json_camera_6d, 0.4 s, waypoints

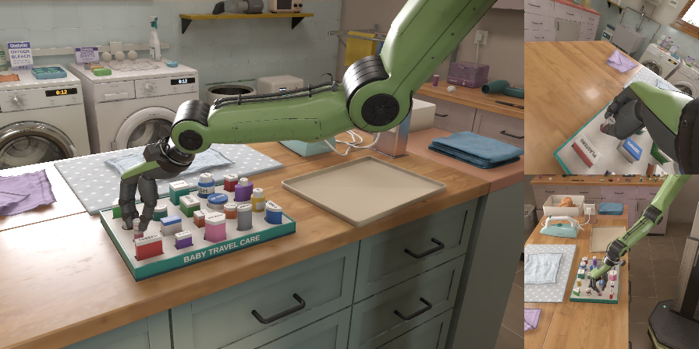R -225 85 825, -13 96 25, -78 -26 57, 9, tips 15 35 124, 24 58 125, 6 59 125, -11 43 56. Base. Camera 467, 2 -92 -39
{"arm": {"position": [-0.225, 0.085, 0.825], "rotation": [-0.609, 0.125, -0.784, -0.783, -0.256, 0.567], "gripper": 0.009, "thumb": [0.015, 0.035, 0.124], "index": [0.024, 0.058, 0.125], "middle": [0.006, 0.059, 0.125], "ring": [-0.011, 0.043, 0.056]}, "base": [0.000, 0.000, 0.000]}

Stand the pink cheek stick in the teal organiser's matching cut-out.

{"arm": {"position": [-0.225, 0.091, 0.827], "rotation": [-0.612, 0.123, -0.781, -0.780, -0.257, 0.571], "gripper": 0.000, "thumb": [0.015, 0.046, 0.121], "index": [0.022, 0.052, 0.123], "middle": [0.006, 0.056, 0.124], "ring": [-0.011, 0.043, 0.056]}, "base": [0.000, 0.000, 0.001]}
